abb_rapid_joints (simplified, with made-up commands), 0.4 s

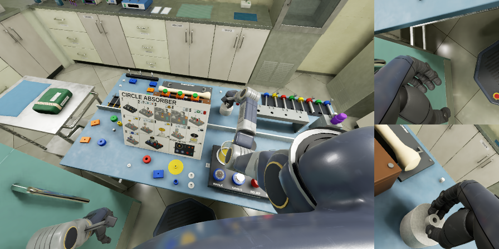R joints 22 31 15 61 12 -54 -31, 582 -443 69, 7 -1 -100, 98 -18 7, 15, tips 15 31 124, 24 61 125, 6 62 125, -10 40 61, -21 39 55. L joints -26 -51 26 133 19 -76 7, 158 252 93, -47 0 -88, -88 0 47, 40, tips 15 -19 124, 21 -74 125, 4 -74 126, -12 -75 122, -27 -77 109. Torso joints 739. Base. Head -18 56. Camera 99 -23 738, 53 -17 -83, -31 -95 0
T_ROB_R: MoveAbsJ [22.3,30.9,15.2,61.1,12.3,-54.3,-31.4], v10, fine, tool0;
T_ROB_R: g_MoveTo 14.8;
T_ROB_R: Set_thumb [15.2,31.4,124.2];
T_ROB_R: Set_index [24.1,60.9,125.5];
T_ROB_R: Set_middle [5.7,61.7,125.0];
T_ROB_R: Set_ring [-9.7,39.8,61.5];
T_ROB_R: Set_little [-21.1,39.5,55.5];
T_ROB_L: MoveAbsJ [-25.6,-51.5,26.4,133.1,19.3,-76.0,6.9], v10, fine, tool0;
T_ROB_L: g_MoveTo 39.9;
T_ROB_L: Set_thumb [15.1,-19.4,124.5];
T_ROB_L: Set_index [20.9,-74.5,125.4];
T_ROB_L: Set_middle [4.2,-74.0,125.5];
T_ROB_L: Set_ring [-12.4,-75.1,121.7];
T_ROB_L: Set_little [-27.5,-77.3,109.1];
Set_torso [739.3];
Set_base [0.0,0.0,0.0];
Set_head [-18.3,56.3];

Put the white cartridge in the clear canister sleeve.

T_ROB_R: MoveAbsJ [21.6,31.7,14.6,72.3,10.5,-65.4,-27.6], v200, fine, tool0;
T_ROB_R: g_MoveTo 0.3;
T_ROB_R: Set_thumb [16.5,47.9,118.7];
T_ROB_R: Set_index [22.0,51.3,122.4];
T_ROB_R: Set_middle [5.9,54.1,121.9];
T_ROB_R: Set_ring [-9.7,39.8,58.5];
T_ROB_R: Set_little [-21.2,41.0,52.1];
T_ROB_L: MoveAbsJ [-25.5,-51.6,26.4,133.1,19.3,-75.8,6.9], v10, fine, tool0;
T_ROB_L: g_MoveTo 40.3;
T_ROB_L: Set_thumb [15.3,-18.8,124.6];
T_ROB_L: Set_index [20.9,-73.9,125.9];
T_ROB_L: Set_middle [4.1,-74.0,125.6];
T_ROB_L: Set_little [-27.4,-77.2,109.1];
Set_base [-0.2,0.1,0.0];
